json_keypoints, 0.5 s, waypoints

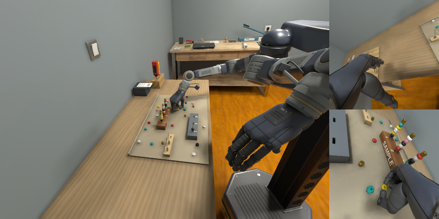R 489 -414 805, 0 0 -100, 87 49 0, 6, tips 17 31 106, 18 60 107, 7 43 72, -9 41 64, -21 39 57. L 442 229 1088, 0 0 -100, -100 0 0, 96, tips 15 12 123, 21 -106 124, 4 -106 125, -13 -107 122, -28 -104 102. Base. Camera 669 457 1402, -9 -83 -55, -98 15 -8
{"right": {"points": [489.2, -414.4, 924.5, 478.1, -420.2, 804.5, 500.5, -407.6, 804.6], "thumb": [17.3, 31.0, 105.9], "index": [18.2, 60.2, 107.3], "middle": [6.5, 43.3, 71.9], "ring": [-9.5, 40.6, 63.6], "little": [-20.9, 39.0, 57.5]}, "left": {"points": [442.5, 229.2, 1207.8, 384.3, 229.4, 1087.9, 500.3, 229.4, 1087.7], "thumb": [15.1, 12.0, 123.1], "index": [21.1, -105.7, 124.2], "middle": [4.0, -106.2, 125.3], "ring": [-12.5, -106.9, 121.5], "little": [-28.1, -104.4, 102.2]}, "base": [0.0, 0.0, 0.000]}

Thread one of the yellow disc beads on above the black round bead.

{"right": {"points": [489.1, -414.4, 925.9, 479.3, -419.6, 805.9, 499.2, -408.4, 805.9], "thumb": [17.9, 33.0, 105.5], "index": [18.1, 58.5, 107.5], "middle": [6.5, 43.3, 69.2], "ring": [-10.5, 40.6, 61.8], "little": [-21.0, 40.0, 56.3]}, "left": {"points": [442.6, 229.3, 1207.8, 384.2, 229.5, 1088.0, 500.2, 229.5, 1087.7]}}
